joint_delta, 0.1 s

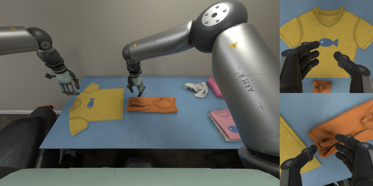R joints 118 -6 -130 78 -54 35 -74, 569 30 116, 0 -2 -100, -35 -94 2, 39, tips 0 -29 145, 23 28 147, 0 28 147, -23 28 147. L joints 132 50 -141 94 -72 24 -54, 540 413 165, 0 0 -100, 100 0 0, 32, tips 0 26 145, 23 -24 147, 0 -24 147, -23 -24 146. Torso joints 659. Base. Head 0 49. Camera 134 3 603, 66 0 -75, 0 -100 0

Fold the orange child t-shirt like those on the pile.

R485491520503486479437501t500500500i500500500m500500500r500500500 L500500500500500500500501t500500500i500500500m500500500r500500500 B500500500 E501500
